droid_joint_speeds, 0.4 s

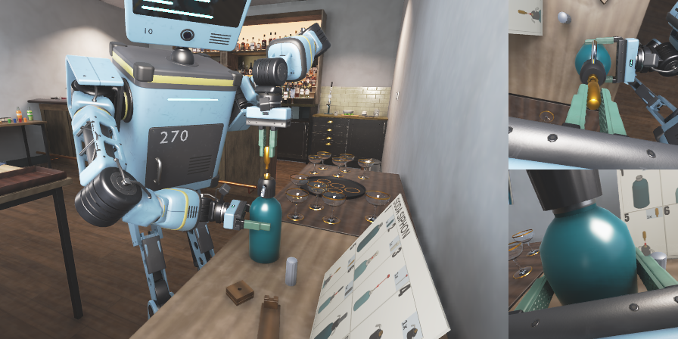R joints 79 13 -122 109 -47 -72 111, 383 99 125, 75 66 -7, 66 -75 0, 93. L joints 151 23 -120 117 -60 67 13, 382 88 328, -1 1 -100, -90 -43 0, 16. Torso joints 457. Base. Camera 918 -438 480, -72 64 -26, 66 75 2

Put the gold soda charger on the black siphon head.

[0.00, 0.00, 0.00, 0.00, 0.00, 0.00, 0.00, 0.24, 0.00, 0.02, -0.02, 0.04, -0.03, -0.03, 0.04, 1.00, 0.000, 0.000, 0.000, 0.000]
